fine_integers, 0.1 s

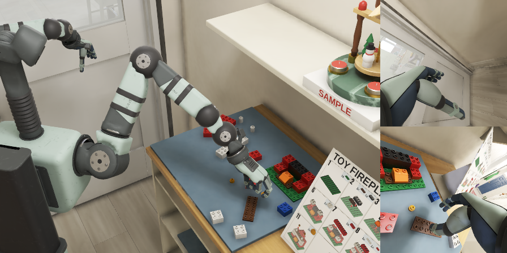R 168 -626 82, 1 -3 -100, -35 -94 2, 42, tips 13 12 105, 20 67 105, 5 66 105, -9 34 55. L 516 59 234, 0 0 -100, -100 0 0, 81, tips 13 10 103, 18 -89 104, 3 -89 105, -11 -90 102. Base. Camera -806 -761 1063, 75 25 -61, 28 -96 -5
16829,-62650,8157,30693,-5506,212,4179,1282,1224,10476,2031,6681,10537,537,6645,10511,-852,3397,5540,51605,5914,23419,-22213,22212,49,8060,1260,1028,10332,1776,-8899,10427,337,-8948,10526,-1057,-9014,10209,0,0,0

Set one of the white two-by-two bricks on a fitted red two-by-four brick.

12852,-57843,7373,29378,-10646,69,4208,1265,1230,10479,2029,6729,10535,534,6650,10507,-854,3396,5550,51572,5922,23409,-22212,22213,56,8060,1259,1028,10332,1776,-8899,10427,337,-8948,10526,-1057,-9014,10209,4,-4,4
